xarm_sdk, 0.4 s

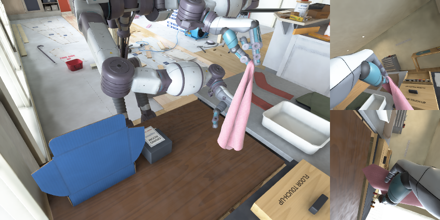R 778 38 191, 45 -79 -42, 87 50 0, 30, tips 21 23 154, 22 93 155, 9 54 92. L 811 32 491, 60 16 -78, -64 -50 -59, 0, tips 21 -50 154, 25 -68 156, 9 -56 78. Base. Camera 1116 -518 736, -63 47 -61, 58 82 3
right.set_servo_cartesian([778.1, 37.6, 190.7, -179.4, 65.4, 120.2])
right.set_gripper_position(218)
right.move_thumb(21.0, 22.7, 153.7)
right.move_index(21.8, 93.1, 154.7)
right.move_middle(8.9, 54.1, 92.5)
left.set_servo_cartesian([810.7, 31.5, 490.6, -143.1, -11.4, -60.4])
left.set_gripper_position(0)
left.move_thumb(21.3, -49.8, 154.1)
left.move_index(24.8, -68.0, 155.9)
left.move_middle(8.9, -56.0, 78.3)
base.move(0.0, 0.0, 0.0)

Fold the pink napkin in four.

right.set_servo_cartesian([790.1, 36.7, 194.0, -179.6, 65.4, 120.2])
right.set_gripper_position(217)
right.move_index(21.0, 93.1, 154.7)
right.move_middle(8.9, 54.3, 91.9)
left.set_servo_cartesian([810.6, 31.5, 490.7, -143.1, -11.5, -60.4])
left.set_gripper_position(2)
left.move_thumb(22.3, -61.7, 150.2)
left.move_index(26.7, -55.4, 152.0)
left.move_middle(8.9, -56.1, 78.2)
base.move(0.2, 0.0, 0.0)
